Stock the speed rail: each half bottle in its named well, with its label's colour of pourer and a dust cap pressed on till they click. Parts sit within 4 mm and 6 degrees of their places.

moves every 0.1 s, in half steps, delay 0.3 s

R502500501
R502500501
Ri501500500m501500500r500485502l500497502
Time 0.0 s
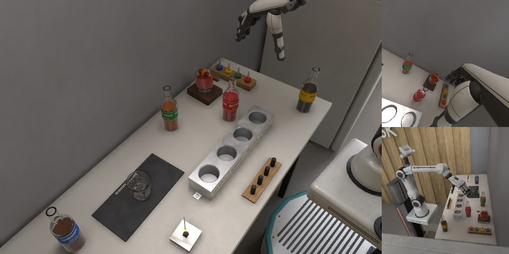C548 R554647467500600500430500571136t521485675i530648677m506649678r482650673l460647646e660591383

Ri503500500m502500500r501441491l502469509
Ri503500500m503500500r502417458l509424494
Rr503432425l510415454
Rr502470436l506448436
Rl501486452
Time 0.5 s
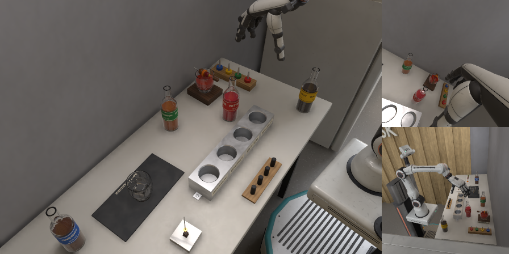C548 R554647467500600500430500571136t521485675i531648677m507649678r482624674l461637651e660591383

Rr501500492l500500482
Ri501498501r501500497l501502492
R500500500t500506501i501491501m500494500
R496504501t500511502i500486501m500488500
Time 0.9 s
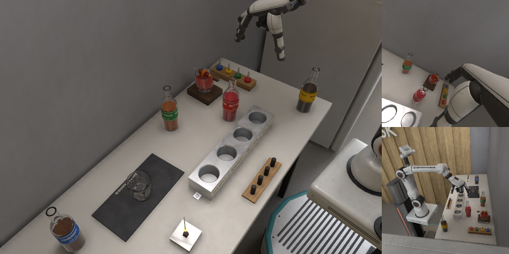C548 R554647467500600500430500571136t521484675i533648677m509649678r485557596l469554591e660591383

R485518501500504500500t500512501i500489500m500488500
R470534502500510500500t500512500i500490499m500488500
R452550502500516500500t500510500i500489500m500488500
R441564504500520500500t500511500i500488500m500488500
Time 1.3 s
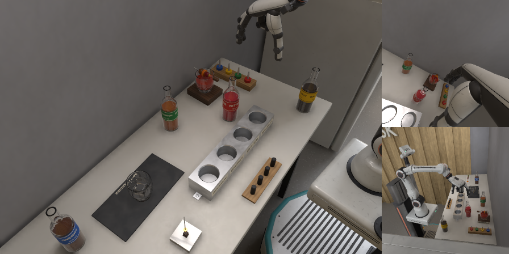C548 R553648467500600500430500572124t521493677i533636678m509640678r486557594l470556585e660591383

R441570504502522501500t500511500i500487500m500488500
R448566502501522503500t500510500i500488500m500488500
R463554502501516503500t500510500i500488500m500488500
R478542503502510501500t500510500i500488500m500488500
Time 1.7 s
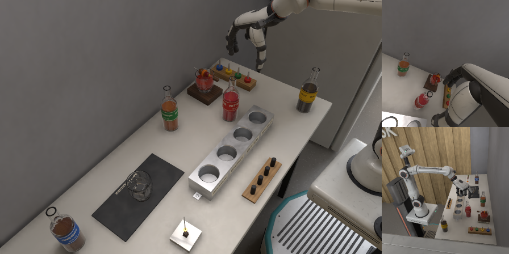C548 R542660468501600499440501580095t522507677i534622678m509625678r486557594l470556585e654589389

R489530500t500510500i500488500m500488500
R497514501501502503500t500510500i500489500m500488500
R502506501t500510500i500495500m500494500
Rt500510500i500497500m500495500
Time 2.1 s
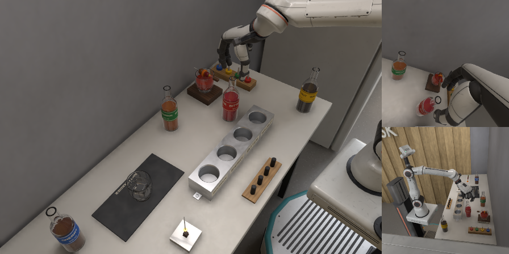C548 R535671469501600500450500586066t522520677i534606678m509609678r486557594l470556585e645589395

R503498499500500500500t500504499i500497499m500497499r500500499l500500499
Rt501517496i499490498m500489497r500501497l500500497
R502498501t500503500i500501500m500499500r499500500l500499500
Rt500510498i500497499m500497499r500500499l500500499
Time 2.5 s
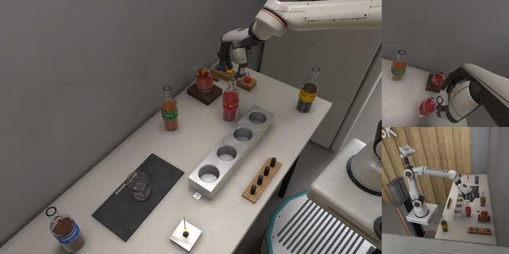C548 R534673469500600500450500587047t522531677i534598678m509600678r486557594l470556585e644589395

Rt499495502i501505501m500504502r500500502l500500501
hold
hold
hold
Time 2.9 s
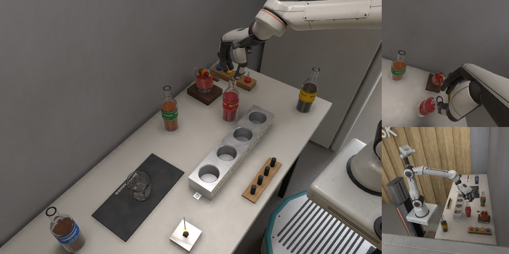C548 R535673469500600500450500587031t522542675i533593677m509594677r486557592l469555584e644589395

Rt500499500
hold
hold
R504496499
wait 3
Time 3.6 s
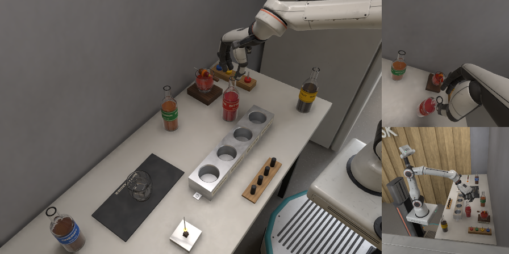C548 R535673469500600500450500587039t521536677i534597678m509597678r486557594l469556584e644589395

R502504501
R502510501
R503522499
R503534499
R504542499
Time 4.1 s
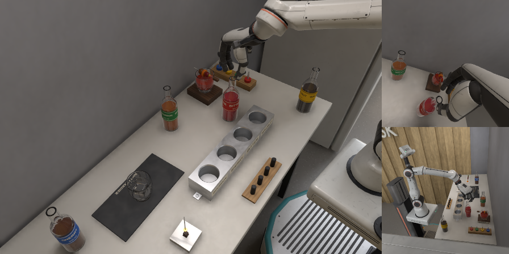C548 R535673469500600500450500587039t521536677i534597678m509597678r486557594l469556584e645589395

R503538499
R503530499
R503522499
R502512501
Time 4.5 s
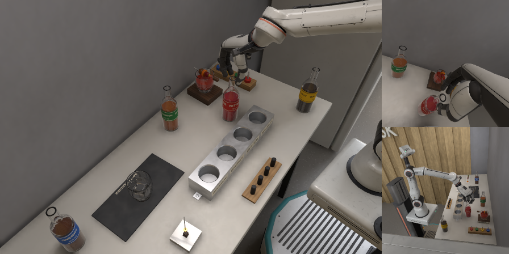C548 R535680469500600500450500587039t521536677i534597678m509597678r486557594l469556584e643589395

R502504501
R502500501
hold
hold
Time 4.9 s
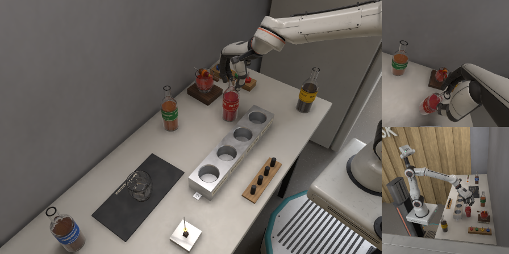C548 R535685469500600500450500587039t521536677i534597678m509597678r486557594l469556584e642589396

Rt500503500i500498500m500497500
R502500501t500505500i500496500m500495500
Rt500505500i500495500m500494500
Rt500505500i500495500m500494500
Rt500504500i500495500m500494500
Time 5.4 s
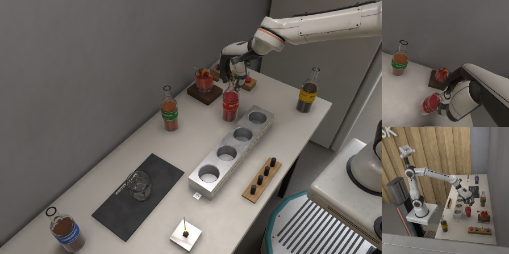C548 R535685469500600500450500587037t521538677i534596678m509595678r486557594l469556584e642589396

Rt500504500i500495500m500494500
Rt500499500i500495500m500494500
Ri500495500m500494500
Ri500495500m500499499
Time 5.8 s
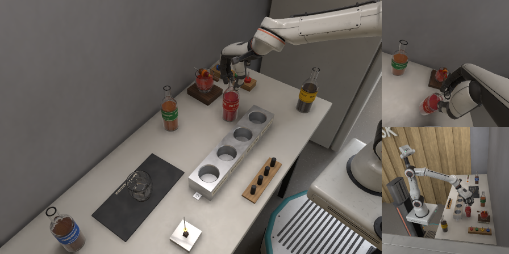C548 R535686469500600500450500587024t521543677i534589678m509587678r486557594l469556584e642589396

Ri500495500
Ri500497500
Rt501512497i499496498m500493498r500500498l501500499
R503500499t502522494i498492496m500489496r500500496l501501496
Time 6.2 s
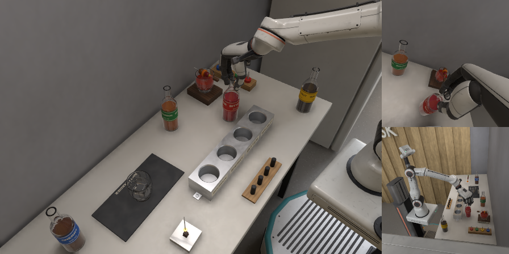C548 R535686469500600500450500587021t521541677i534583678m509584678r486557594l469556584e642589396

Rt503529491i497488495m499486495r500500496
Rt502522494i498490497m499489496r500500496l501501496
Rt502521494r500500496l501501497
R503498499r500500496l501501497
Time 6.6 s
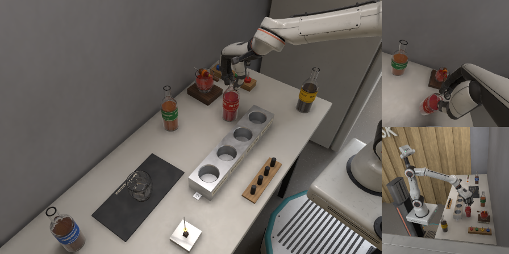C548 R535686469500600500450500587018t521543676i534583678m509582678r486557592l470556583e642589396

R503494499r500501496l500501497
R503484499r500501496l500501497
R501470498t502523493i497489496m500489495r499501496l500501497
R502452494t502525491i497487495m500487493r499501496l500501497
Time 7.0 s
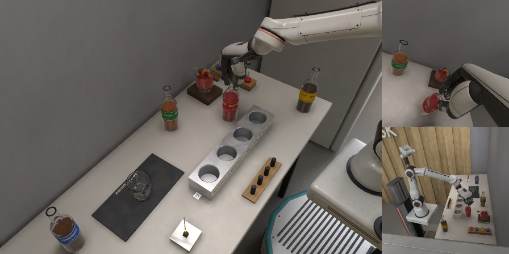C548 R535686469500600500450500587017t522544676i534582678m508582678r486557586l470557578e642589396

R504434489t502528490i497486494m500485492l500501497
R508422477t502530490r500502498
R511422464m499485493l500500499
R513430447r500502499
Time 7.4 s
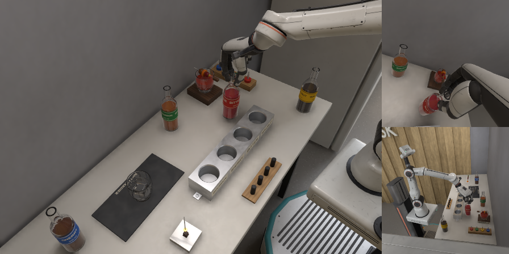C548 R535681468500600500450500587017t522544676i534582678m509582678r486558582l469559574e644589395

R516440433498502499500
R520458422
R521474418498502499500
R522492421
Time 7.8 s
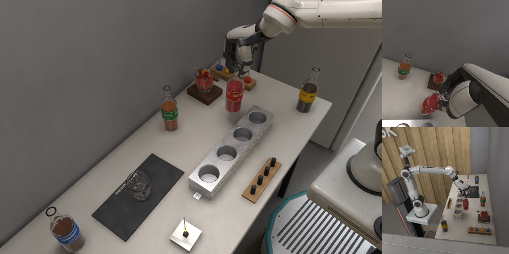C548 R537665460500600501450499587017t522544676i534582677m509582678r486560580l469559572e651589391

R520504428499502497500
R514512443
R511514459498502499500
R507514475
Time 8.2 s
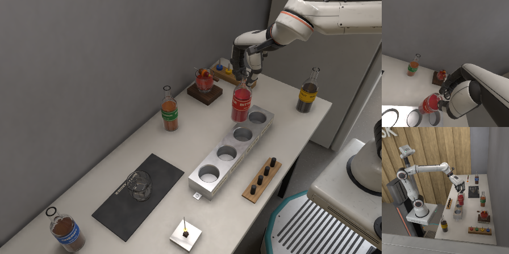C548 R541660443499600501452499588017t522544676i534582677m509582678r486561580l469559572e661590390

R505512487
R502506494
hold
R502498501498500499500
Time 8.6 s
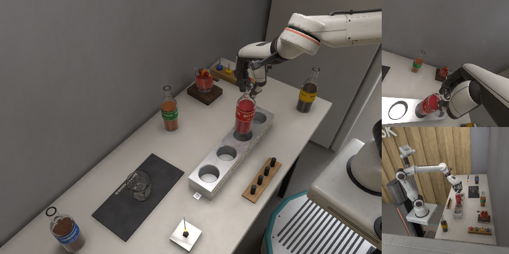C548 R544664433500600501453499588017t522544676i534582677m509582678r486561580l469559572e665591391

hold
R502496501
hold
hold
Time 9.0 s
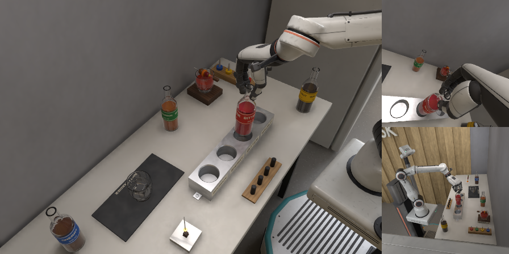C548 R544665433500600500453500588017t522544676i534582677m509582678r486561580l469559572e665591391

Ri497487495m498484492
hold
hold
R502500501
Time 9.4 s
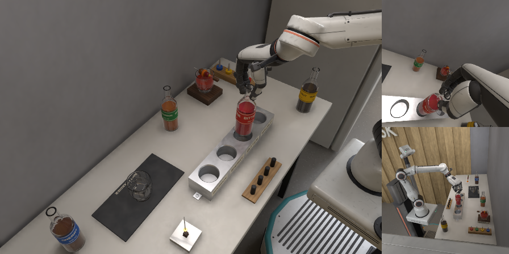C548 R544665433500600500453500588017t522544676i534582677m509582678r486561580l469559572e665591391

R502508501
R502524501503500499500
R502536501
R501544498
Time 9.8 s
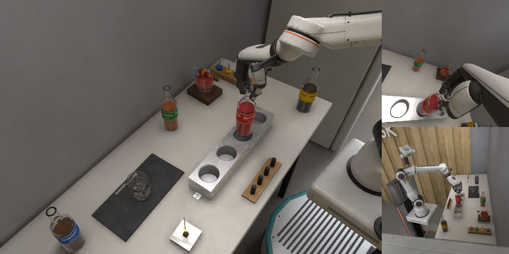C548 R544665433500600500453500588016t522545676i533583678m508582678r486561580l469559572e665591391

R503546499
R502544501
R502540501500500500500
R502530501
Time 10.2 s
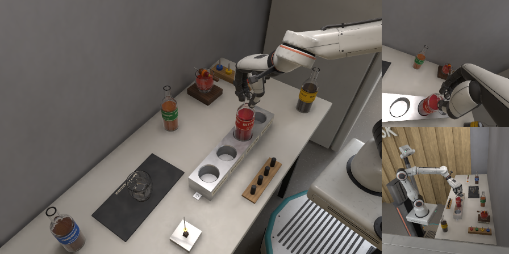C548 R544674433501600501453500588016t522545676i533583678m508582678r486561580l469559572e663591391

R502520501
R502510501
R502504501t501529490
hold
